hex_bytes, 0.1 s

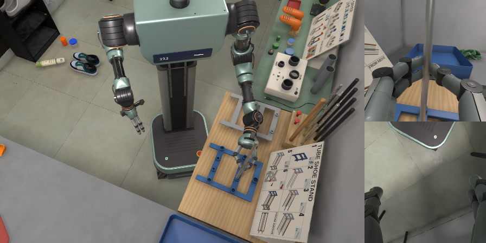R -257 1276 694, 1 100 0, 62 -1 -79, 126, tips 0 -75 146, 12 74 147, -12 74 147. L 259 1139 402, -28 0 -96, -96 -1 28, 6, tips 0 13 145, 12 -9 146, -12 -9 146. Base. Camera 1334, 0 88 48, 100 0 0

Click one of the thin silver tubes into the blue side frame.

8008008008008008000008008008008008008008008008007FD7EC7FD800800800FFF800800800800800800800800800800800800
